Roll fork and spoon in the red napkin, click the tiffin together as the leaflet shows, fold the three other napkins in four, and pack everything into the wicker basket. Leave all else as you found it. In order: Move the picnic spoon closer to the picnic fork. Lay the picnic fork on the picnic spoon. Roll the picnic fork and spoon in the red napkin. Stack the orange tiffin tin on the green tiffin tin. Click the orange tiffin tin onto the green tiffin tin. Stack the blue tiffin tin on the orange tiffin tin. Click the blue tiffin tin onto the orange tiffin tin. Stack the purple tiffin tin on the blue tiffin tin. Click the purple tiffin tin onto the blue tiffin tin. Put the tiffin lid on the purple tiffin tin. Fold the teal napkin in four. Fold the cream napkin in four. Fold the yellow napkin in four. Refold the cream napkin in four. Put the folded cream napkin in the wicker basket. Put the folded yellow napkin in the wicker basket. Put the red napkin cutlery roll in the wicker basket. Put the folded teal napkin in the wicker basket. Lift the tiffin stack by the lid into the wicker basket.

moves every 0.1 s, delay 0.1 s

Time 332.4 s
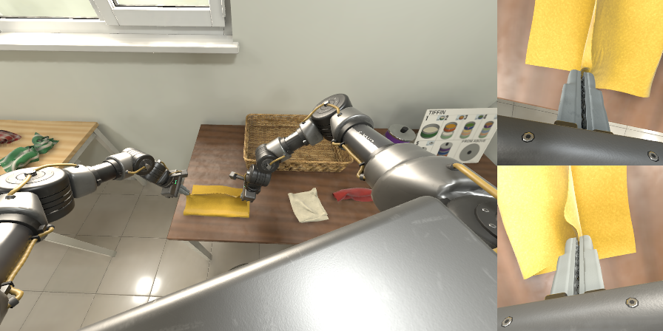C554 R493685340470595507509495600002e561579347 L428685345532595506496508400002e390584292

R508511517495499500500 L507512520
R506513516495499500500 L505514518500501499500
R505514514495499501500 L504515516500501499500
R504512511495500501500 L503515512
R504509508497500500500 L503509510501501500500
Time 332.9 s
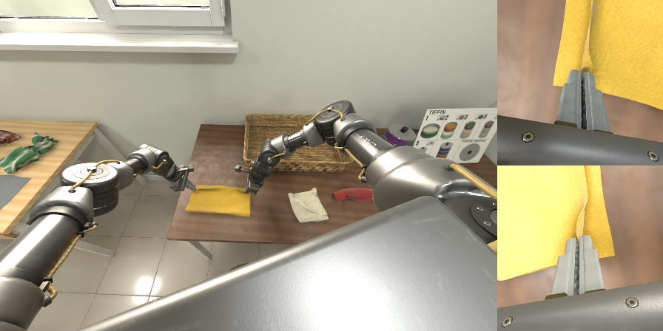C554 R496692349469595498507505600002e564583346 L432692355534594505494507400002e412591298

R502504504 L501503506
R500501500
L499500500
R499500499499500500500 L499500500
hold
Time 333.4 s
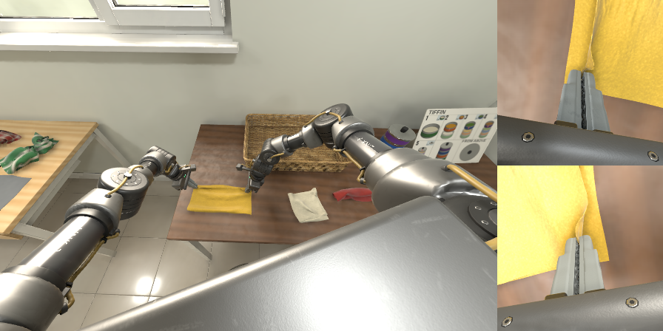C554 R497694351469595495507507599002e563584345 L432694358535594505493508401002e422595298

hold
hold
R500500500
R500500500500500500518 L499500500500500500519
R500500501501500500500 L500500501
